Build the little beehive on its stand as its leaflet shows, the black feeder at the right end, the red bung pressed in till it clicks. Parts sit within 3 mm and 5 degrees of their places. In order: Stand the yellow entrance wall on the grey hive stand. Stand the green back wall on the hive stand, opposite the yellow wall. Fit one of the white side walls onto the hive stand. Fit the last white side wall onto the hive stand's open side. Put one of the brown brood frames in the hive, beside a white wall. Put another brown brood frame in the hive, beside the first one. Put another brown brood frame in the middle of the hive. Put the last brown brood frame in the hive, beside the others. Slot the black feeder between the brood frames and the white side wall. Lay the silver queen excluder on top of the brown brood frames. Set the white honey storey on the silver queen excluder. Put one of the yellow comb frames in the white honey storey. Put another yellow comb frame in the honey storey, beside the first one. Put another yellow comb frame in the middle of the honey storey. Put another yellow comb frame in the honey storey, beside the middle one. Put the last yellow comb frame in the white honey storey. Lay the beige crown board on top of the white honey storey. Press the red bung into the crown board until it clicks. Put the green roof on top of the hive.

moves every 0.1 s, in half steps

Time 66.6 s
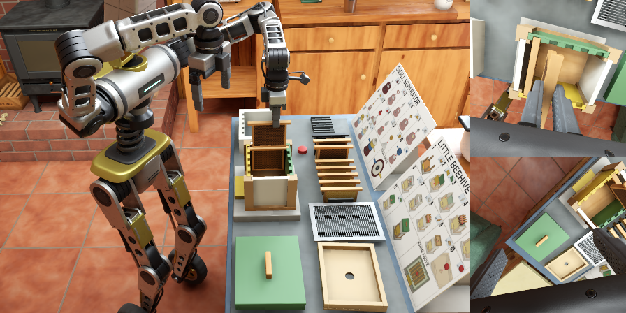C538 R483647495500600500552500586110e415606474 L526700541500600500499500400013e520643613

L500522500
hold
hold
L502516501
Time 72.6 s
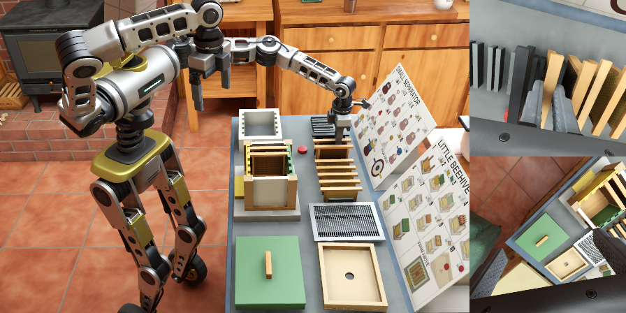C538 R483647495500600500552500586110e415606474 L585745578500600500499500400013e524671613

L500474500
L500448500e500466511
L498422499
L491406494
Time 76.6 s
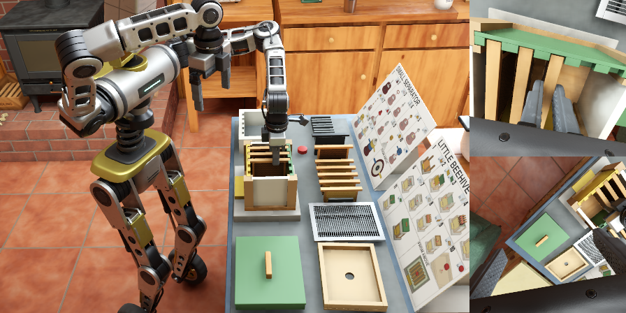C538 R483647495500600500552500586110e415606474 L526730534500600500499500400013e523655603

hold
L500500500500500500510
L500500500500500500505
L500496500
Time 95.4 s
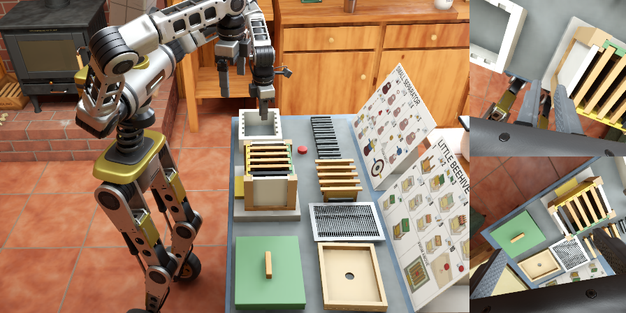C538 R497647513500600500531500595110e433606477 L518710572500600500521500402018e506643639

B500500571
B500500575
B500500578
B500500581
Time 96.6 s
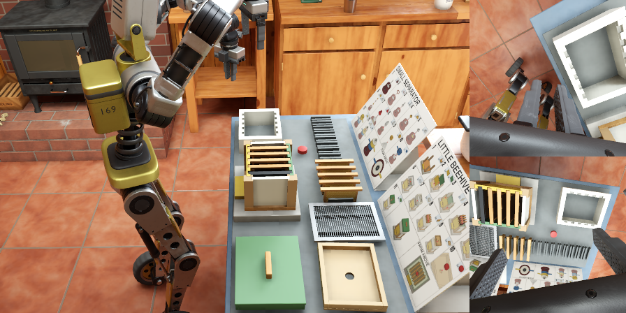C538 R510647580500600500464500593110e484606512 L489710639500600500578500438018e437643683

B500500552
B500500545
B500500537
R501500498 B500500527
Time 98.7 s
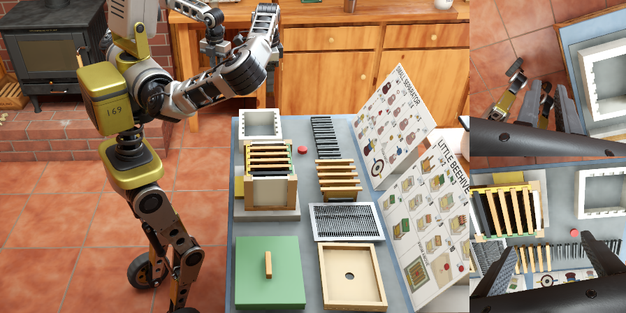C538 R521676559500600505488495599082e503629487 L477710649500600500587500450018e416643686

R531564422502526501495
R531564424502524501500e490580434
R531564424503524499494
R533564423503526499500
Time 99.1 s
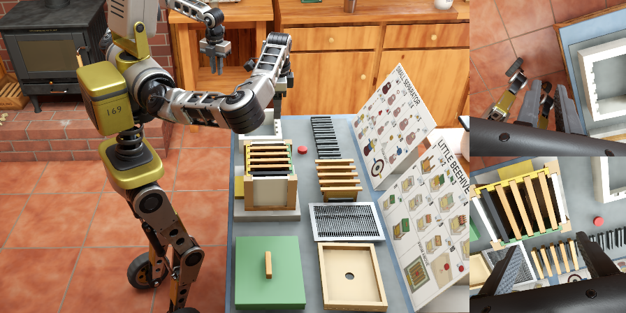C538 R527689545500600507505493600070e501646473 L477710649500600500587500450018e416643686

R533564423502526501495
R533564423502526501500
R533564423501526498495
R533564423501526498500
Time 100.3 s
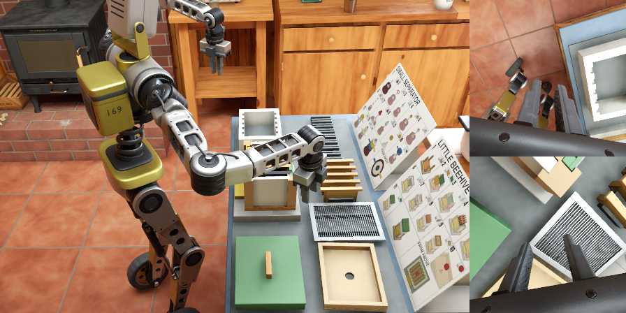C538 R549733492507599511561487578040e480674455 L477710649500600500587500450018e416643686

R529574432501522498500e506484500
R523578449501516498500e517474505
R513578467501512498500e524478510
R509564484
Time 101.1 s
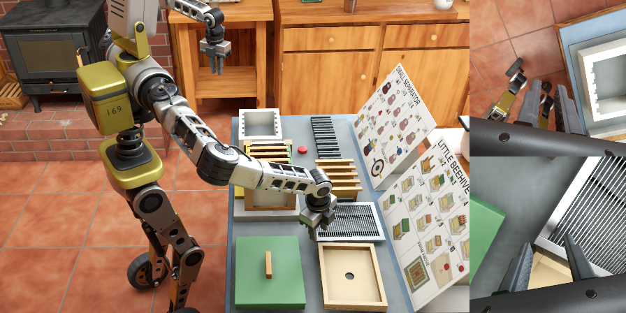C538 R554755480510599510571486569040e486670458 L477710649500600500587500450018e416643686

hold
R499514497500502500500
R500526496
R499526497
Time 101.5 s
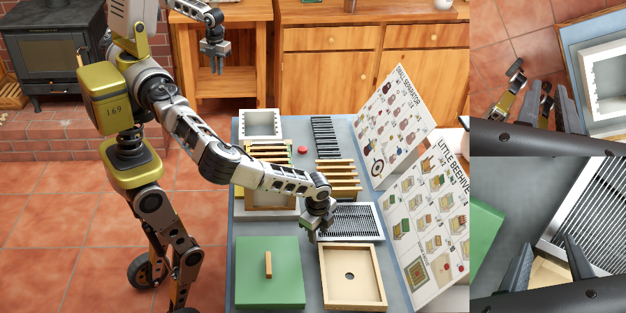C538 R554759479510599510571486569040e487669459 L477710649500600500587500450018e416643686

R501518498
R498514499
R500510500
R500508500
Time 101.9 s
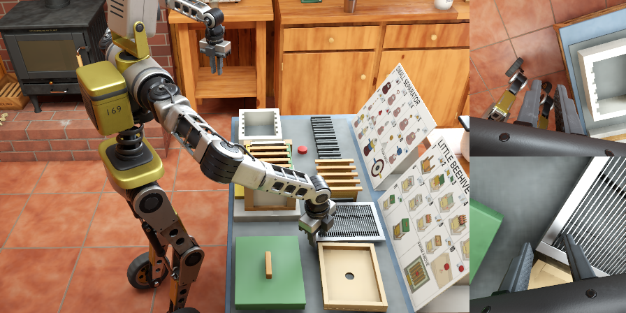C538 R554761479510599510571486569039e488669459 L477710649500600500587500450018e416643686

hold
R498508499500500500460
hold
hold
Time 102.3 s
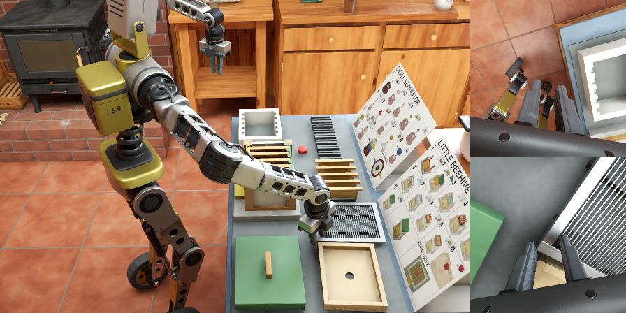C538 R554761479511599511571485569029e488669459 L477710649500600500587500450018e416643686

hold
R500502500
R500490500497500501500
R500470500
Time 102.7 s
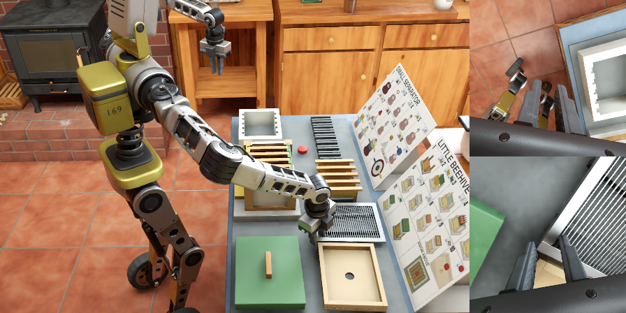C538 R554760479510599509571486569029e488669459 L477710649500600500587500450018e416643686

R500446504
R496430509501504498500
R492414514503508499500
R487406523503514499500
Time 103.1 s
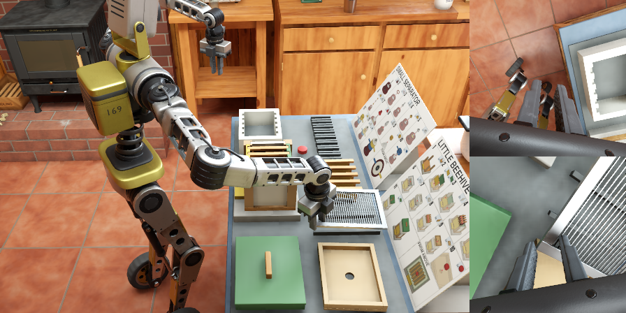C538 R552743481510599509574487566029e482670456 L477710649500600500587500450018e416643686

R480408533501520498500
R473416545501524498500
R465424555503530499500
R462438562503534499500
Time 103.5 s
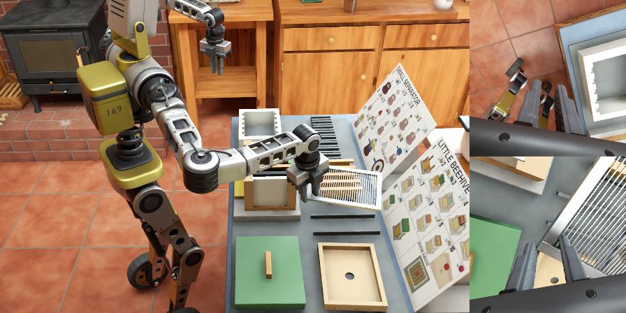C538 R546726491512599506586486549029e476671453 L477710649500600500587500450018e416643686

R461450566501536498500
R458464567500538500500
R455472568502538501500
R455480568503538499500
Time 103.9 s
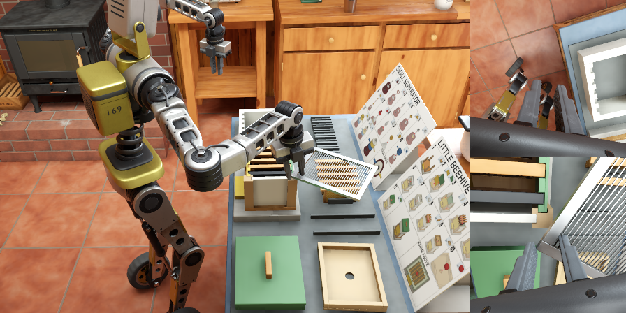C538 R537719506513599503597487522029e478670454 L477710649500600500587500450018e416643686

R458486567501538498500
R458490567501538498500
R458490567503538499500
R456490566503538499500
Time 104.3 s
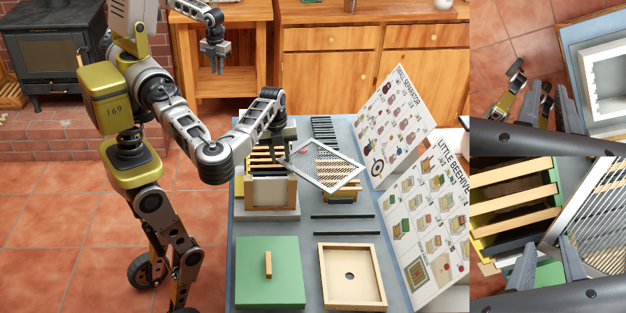C538 R528717520514599499599486493029e484668457 L477710649500600500587500450018e416643686

R456490566501538498500
R456490566500538500500
R458490567500538500500
R458490567501538498500
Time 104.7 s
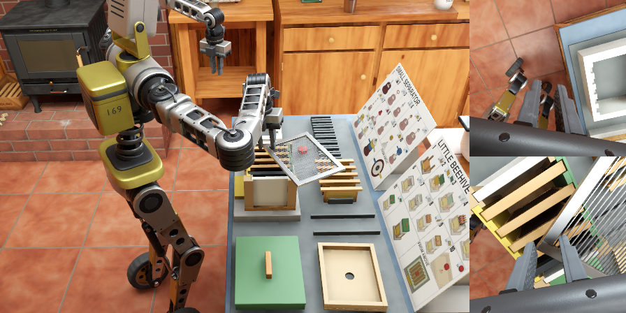C538 R518715535512599495593487465029e497664465 L477710649500600500587500450018e416643686

R456490566501538498500
R457490565501538498500e559474569
R459490563498536499500
R462492556498532499500
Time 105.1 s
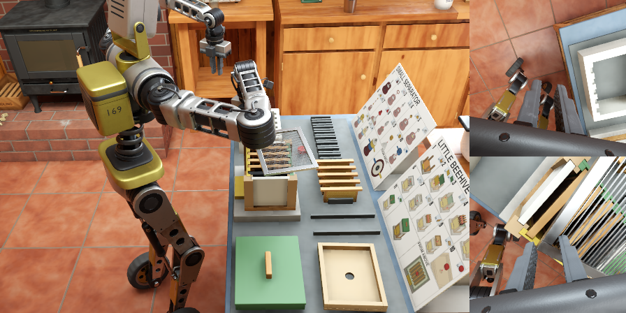C538 R509713549511599491580486441029e509660480 L477710649500600500587500450018e416643686

R468498548501528498500
R476510538501522498500
R482526529500516500500
R488532519498510499500
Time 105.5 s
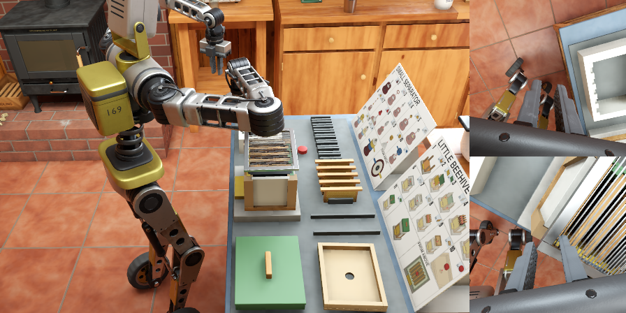C538 R504717556509599491570487430029e516659491 L477710649500600500587500450018e416643686

R494530509
R497520501
hold
R501502498
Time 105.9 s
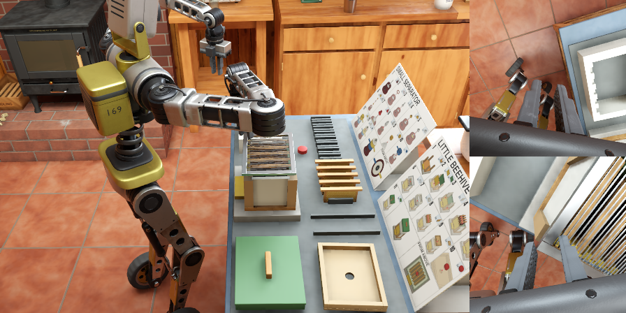C538 R504720557509599490569487429029e517660493 L477710649500600500587500450018e416643686

R500500500
hold
R500502500
R500512500498498499500
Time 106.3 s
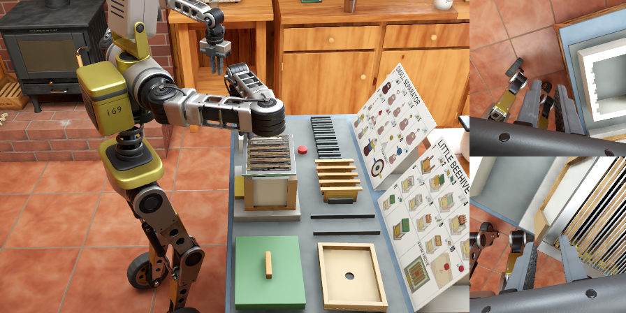C538 R504721557510599490569487429029e517661493 L477710649500600500587500450018e416643686

R500520500497496501500
R500518500497496501500
R501514498
R501512498e502498501
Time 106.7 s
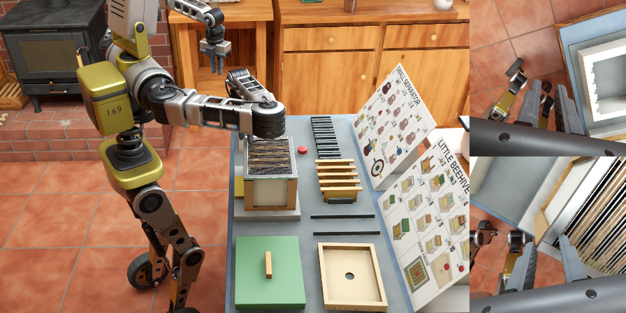C538 R504725557509599490571487431029e517663493 L477710649500600500587500450018e416643686

R500508500498500499500
hold
hold
hold
R500498500
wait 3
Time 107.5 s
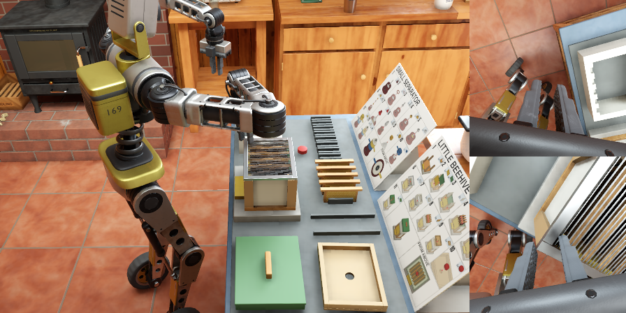C538 R504726557508599490571487431029e517662494 L477710649500600500587500450018e416643686

R500500500500500500511
hold
hold
R502484501
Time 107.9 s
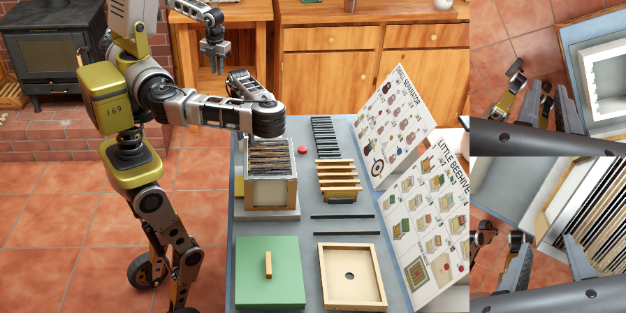C538 R504726557508599490571487431040e517662493 L477710649500600500587500450018e416643686

R506468507500498500500
R519472533502488501500
R533488567503476503497
R544510589502468505500
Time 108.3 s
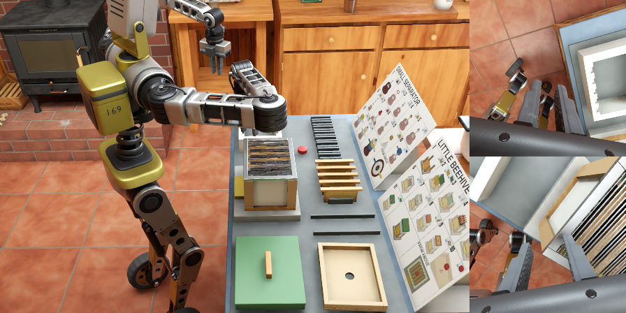C538 R508721564508599492577489437037e519660499 L477710649500600500587500450018e416643686

R548524595503466503500
R549530597505466504500e516508578
R549532597505464504500
R549532597505464504500
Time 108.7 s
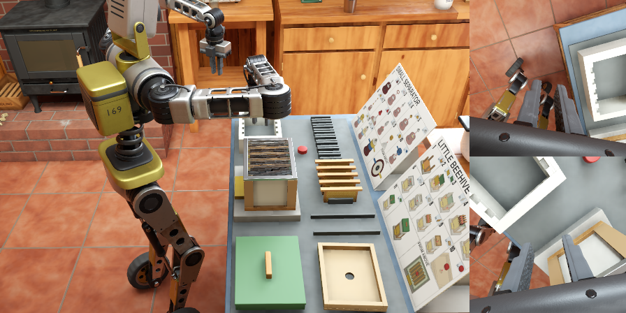C538 R518726585506600496591493459037e523662516 L477710649500600500587500450018e416643686

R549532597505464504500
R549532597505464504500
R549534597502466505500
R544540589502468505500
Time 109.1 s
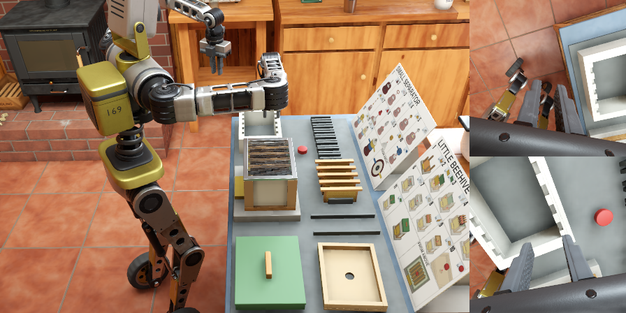C538 R527732603503600499598497481037e522668536 L477710649500600500587500450018e416643686

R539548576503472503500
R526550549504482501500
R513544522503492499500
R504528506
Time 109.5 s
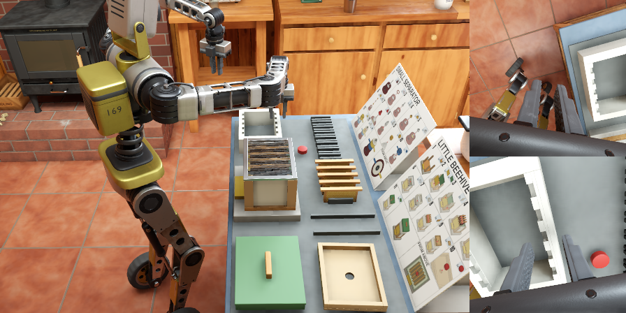C538 R534742616500600500600500497037e519674548 L477710649500600500587500450018e416643686

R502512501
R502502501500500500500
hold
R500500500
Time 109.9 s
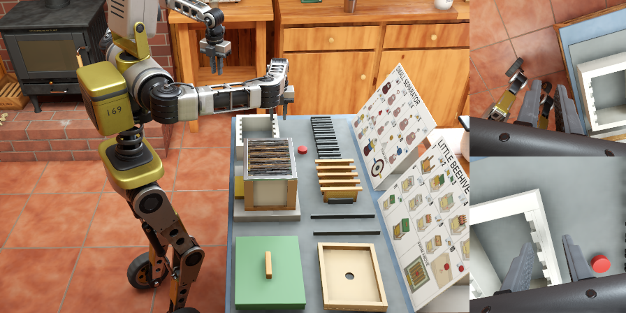C538 R535744617500600500600500498037e518675548 L477710649500600500587500450018e416643686

hold
hold
R497500486
R493500469
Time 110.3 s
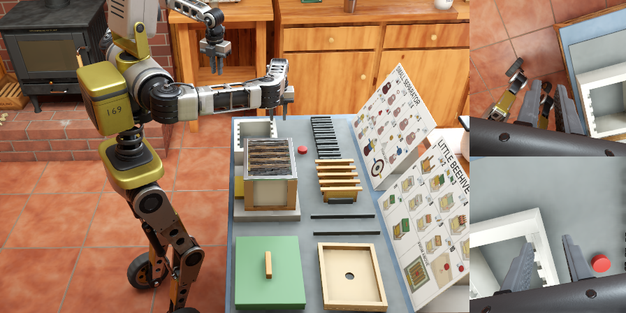C538 R534744616500600500600500498037e519675547 L477710649500600500587500450018e416643686

R489500452
R485500447500498500500
R488500454
R491500468
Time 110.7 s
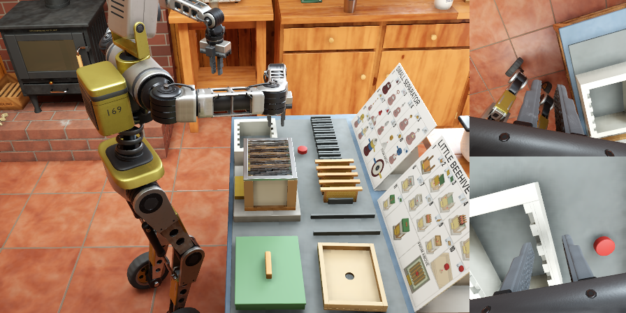C538 R532744606501600500600499499037e522674536 L477710649500600500587500450018e416643686

R496500483
hold
hold
hold
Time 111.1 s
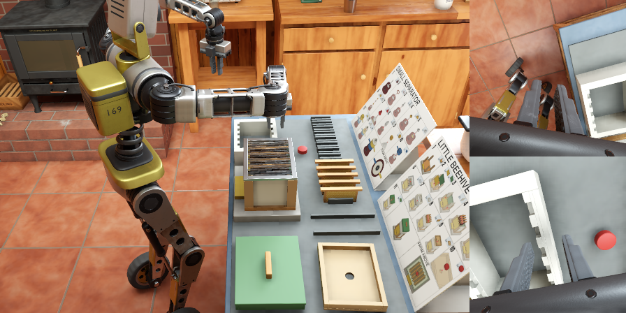C538 R531744604500600500600500499037e522673534 L477710649500600500587500450018e416643686

R497502490
R495502481
R494500478
R495500481500498500500
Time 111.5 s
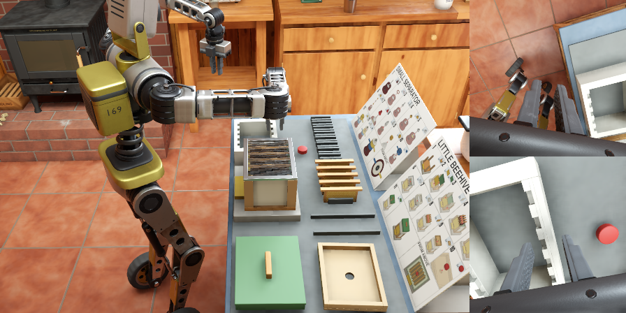C538 R530744600500600500600500499037e523673531 L477710649500600500587500450018e416643686

hold
R500500496
hold
hold
R500518500
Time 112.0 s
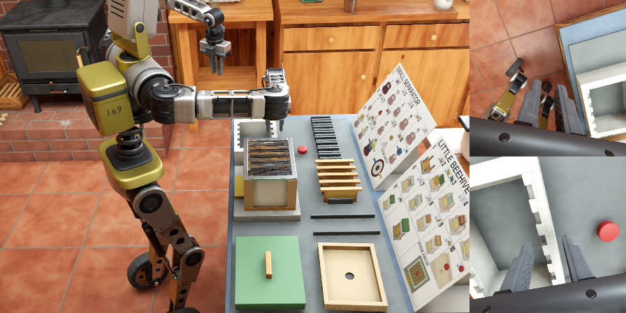C538 R530745599500600500600500500037e523673529 L477710649500600500587500450018e416643686

R500538500
R498550499
R500548500
R500540500
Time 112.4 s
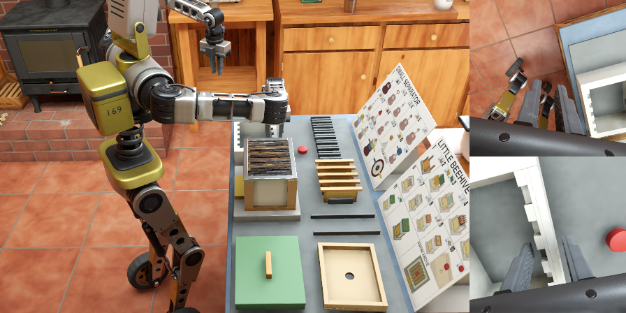C538 R530755599500600500600500500037e522678531 L477710649500600500587500450018e416643686

R502526501
R500512500
hold
hold
R500500500500500500463
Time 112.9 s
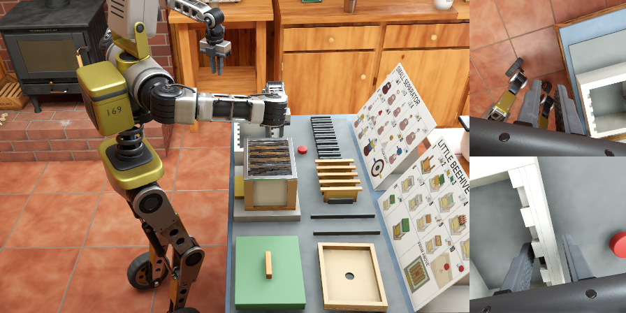C538 R530757599500600500600500500037e522680531 L477710649500600500587500450018e416643686

hold
hold
hold
R500498500
R500482500
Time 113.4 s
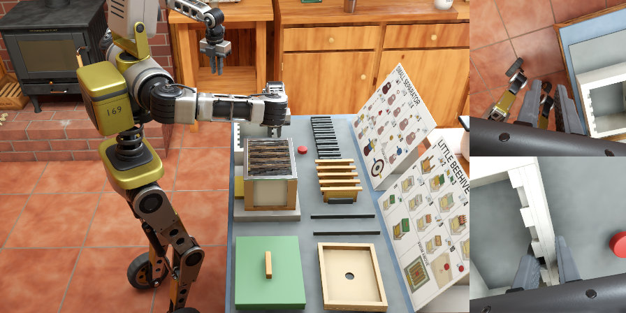C538 R530757599500600500600500500020e522680531 L477710649500600500587500450018e416643686

R500460500
R499430502
R498408499e506450490
R500396500e505442487
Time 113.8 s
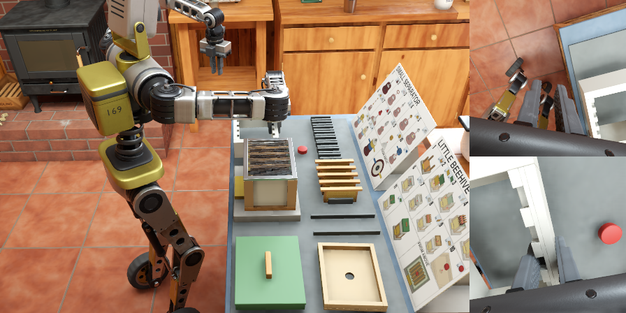C538 R530744599501600500600499500020e523673529 L477710649500600500587500450018e416643686

R499394497
R500394489
R503396477
R506406459
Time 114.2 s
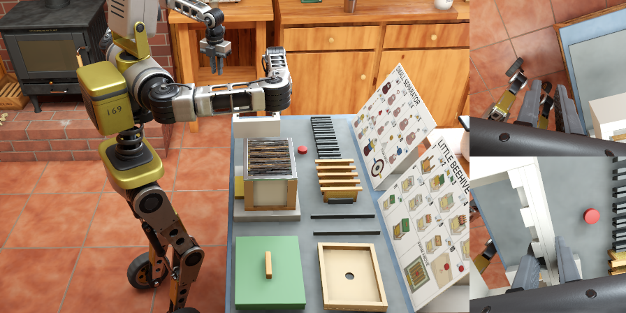C538 R530722597501600500600499500020e523662525 L477710649500600500587500450018e416643686

R509418441499502502500
R509436424
R510454411
R512476401
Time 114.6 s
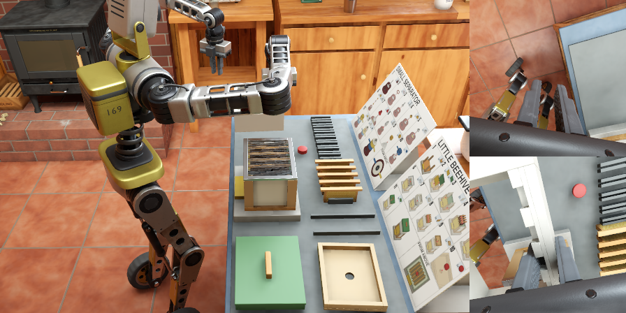C538 R532708581501600500600499499020e522657510 L477710649500600500587500450018e416643686

R513490398
R514502396
R513510398
R513512398e458514412
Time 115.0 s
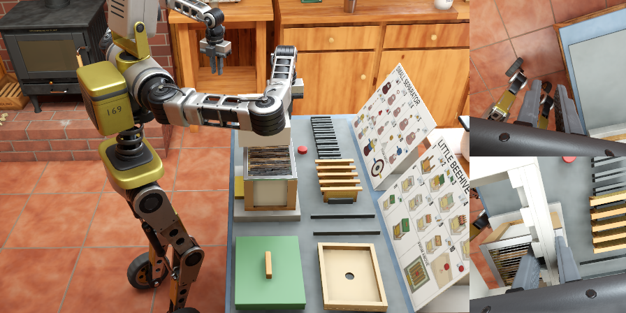C538 R535707561501600500600499500020e515659490 L477710649500600500587500450018e416643686

R513512398499502502500e453510419
R511510403
R509510413
R507510438
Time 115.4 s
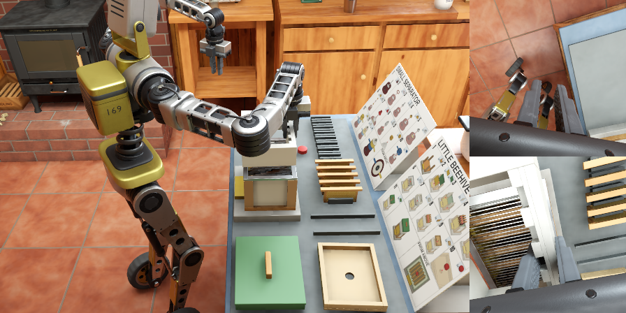C538 R537710540501600500600499499020e505662474 L477710649500600500587500450018e416643686

R504508463
R501504486
hold
R500498500501502503500
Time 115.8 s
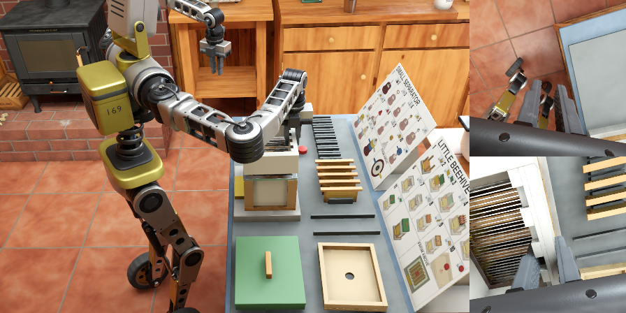C538 R538712533501600500600499499020e502663471 L477710649500600500587500450018e416643686

hold
R500500500500500504500
R499508502
R497518501
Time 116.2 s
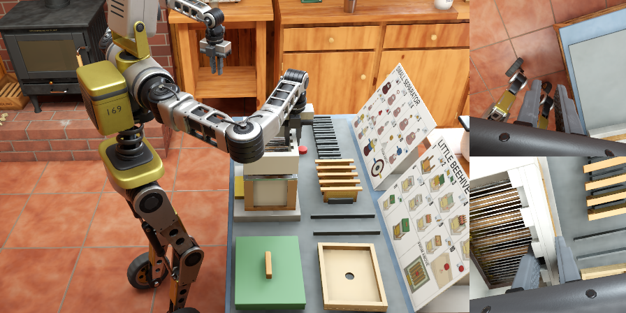C538 R538712533500600500600500498020e503663471 L477710649500600500587500450018e416643686

R498520499
R498514499
R500506500
hold
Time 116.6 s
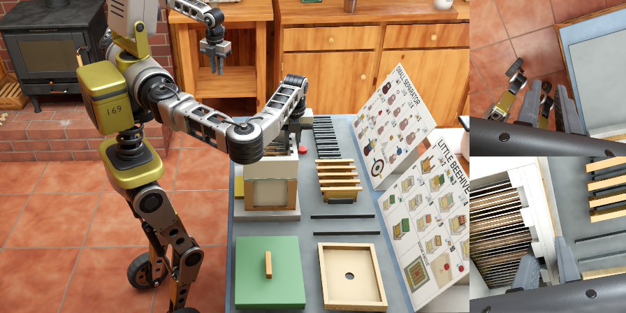C538 R538716533500600500600500498020e502664471 L477710649500600500587500450018e416643686

hold
R500500500500500500518
hold
hold
hold
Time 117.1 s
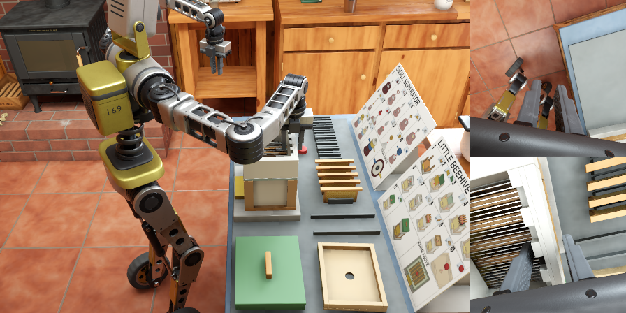C538 R538716533500600500600500498038e502664471 L477710649500600500587500450018e416643686

R500490500
R500470500
R503442503500504500500
R509420506500510500500
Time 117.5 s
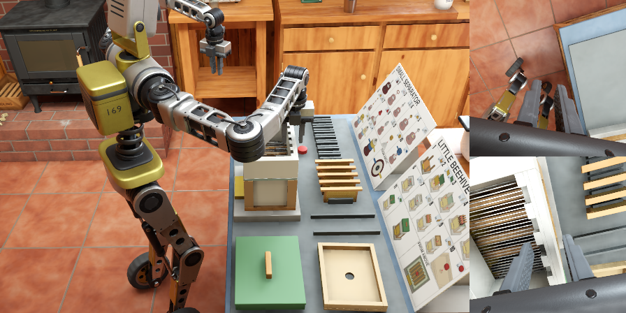C538 R539708533500600500600500496038e503663471 L477710649500600500587500450018e416643686

R519428512500520500492
R529458518499530502500
R539488522499536502500
R540506523500538500500e522488530
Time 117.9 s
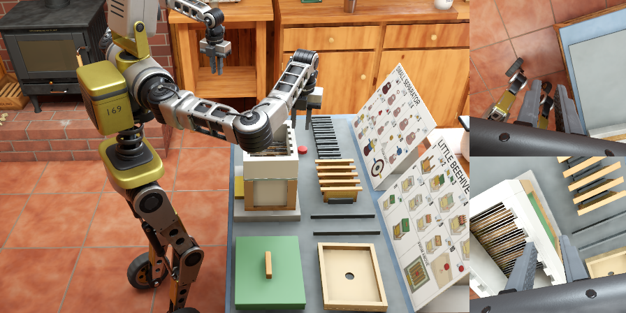C538 R546700537499600500596501474030e508660477 L477710649500600500587500450018e416643686

R540514525501540498500
R540516525501540498500
R540520525500538500500
R540518523500538500500
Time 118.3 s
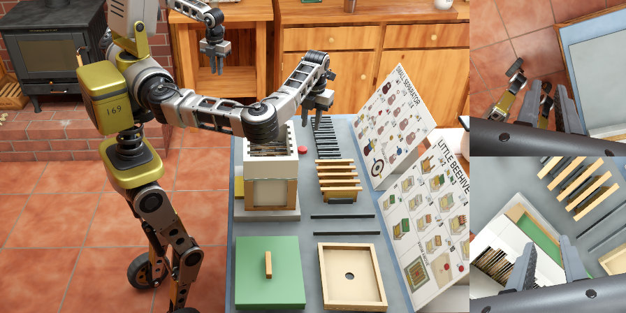C538 R553703542499600500586501450030e512659484 L477710649500600500587500450018e416643686

R540518523501538498500
R539518522501538498500
R538518524498538499500
R540518525498540499500
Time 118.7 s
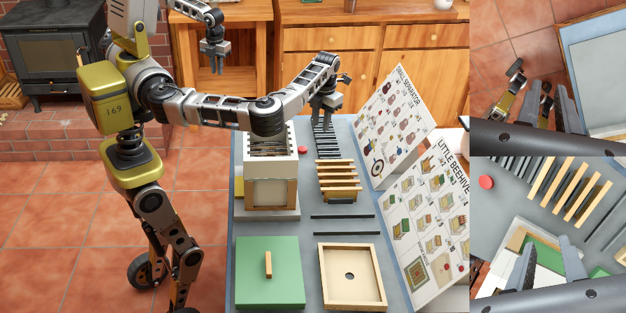C538 R563707547500600500566500425030e516659491 L477710649500600500587500450018e416643686

R540522525501540498500
R540526523501538498500
R540528523500538500500
R540532525500538500500
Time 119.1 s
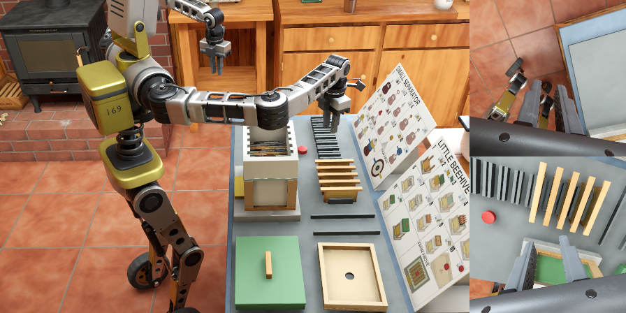C538 R570712552499600500544500410030e520661501 L477710649500600500587500450018e416643686

R540538525501538498500
R539548522501538498500
R539560522500538500500
R538578524500538500500
